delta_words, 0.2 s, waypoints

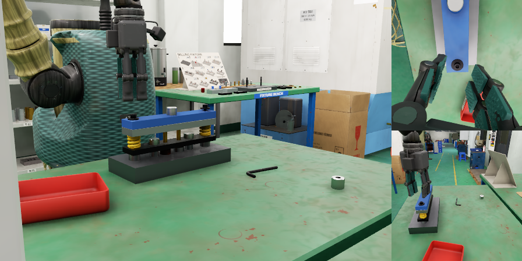R -139 86 872, 0 100 0, 35 0 -94, 44. Base. Camera 1125, 0 19 98, 100 0 0

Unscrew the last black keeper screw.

R down 4 tipaway 0 B500500500
